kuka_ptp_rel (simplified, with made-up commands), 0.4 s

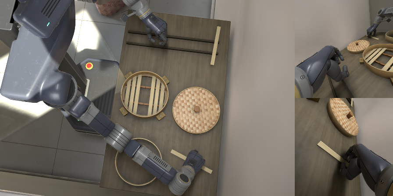R joints 29 53 -1 39 39 -87 -103, 607 -366 2, 19 -7 -98, 34 94 0, 5, tips 17 32 107, 18 60 109, 7 44 69, -10 41 61, -21 40 55. L joints 87 79 -121 132 19 -17 68, 380 121 136, 20 -47 -86, -87 32 -38, 9, tips 18 -30 107, 18 -64 107, 6 -43 74, -10 -40 66, -21 -39 59. Torso joints 559. Base. Camera 425 -422 1463, -4 21 -98, 99 14 -1

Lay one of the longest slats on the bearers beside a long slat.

R: PTP_REL {A1 -1.60, A2 -8.25, A3 1.02, A4 20.08, A5 -1.55, A6 -4.25, A7 14.23}
R: GRIP(0.0)
L: GRIP(9.0)
